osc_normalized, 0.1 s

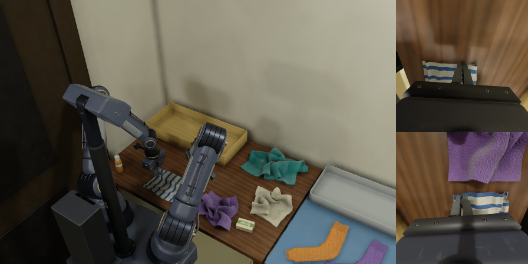R 412 -46 14, 5 0 -100, -100 0 -5, 5. L 390 187 14, 5 0 -100, 100 -1 5, 2. Base. Camera -607 -828 1376, 62 47 -63, 57 -82 -5

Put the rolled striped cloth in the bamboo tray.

[0.000, 0.000, 0.000, 0.000, 0.000, 0.000, 0.88, 0.000, 0.000, 0.000, 0.000, 0.000, 0.000, 1.00, 0.000, 0.000, 0.000]
